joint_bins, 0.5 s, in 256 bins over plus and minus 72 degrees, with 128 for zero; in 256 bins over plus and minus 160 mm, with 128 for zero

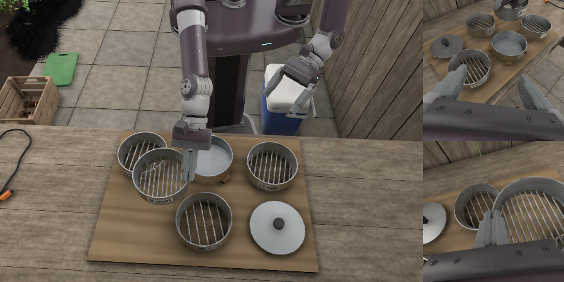R joints 5 0 93 31 138 -13 50, 614 -274 147, 69 -22 -69, -29 -96 1, 4. L joints -3 13 28 122 114 46 10, 440 21 186, 45 -69 -57, -88 -46 -13, 94. Torso joints 747. Camera 994 -293 826, -57 11 -81, 19 98 1

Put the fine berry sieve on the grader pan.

98 108 130 160 73 109 210 0 128 124 138 122 127 128 129 255 131
